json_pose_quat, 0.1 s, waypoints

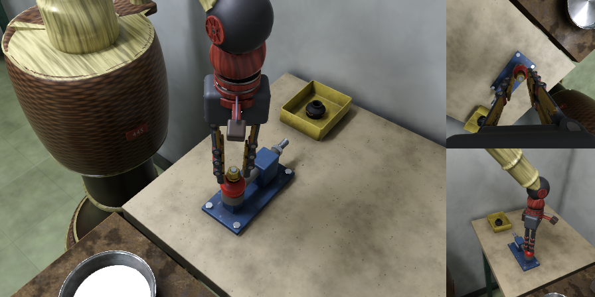R 558 -5 129, 0 0 -100, -65 -76 0, 30. Camera 886 -322 665, -51 45 -73, 66 75 0
{"arm": {"position": [0.558, -0.005, 0.129], "rotation": [0.001, 0.938, -0.348, -0.002], "gripper": 0.030}}

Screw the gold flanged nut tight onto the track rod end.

{"arm": {"position": [0.557, -0.005, 0.129], "rotation": [0.000, 0.968, -0.252, -0.002], "gripper": 0.008}}
